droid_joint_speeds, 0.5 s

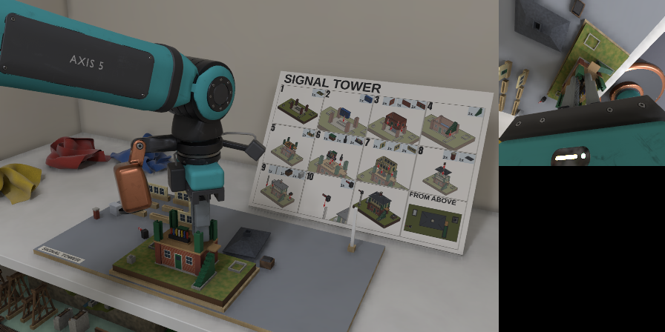R joints 24 -5 113 0 72 -150, 551 -215 83, 0 0 -100, -81 -59 0, 13. Camera -62 -475 450, 89 27 -36, 29 -96 2

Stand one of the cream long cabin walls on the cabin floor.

[0.00, -0.04, -0.18, 0.00, 0.22, 0.00, 0.89]
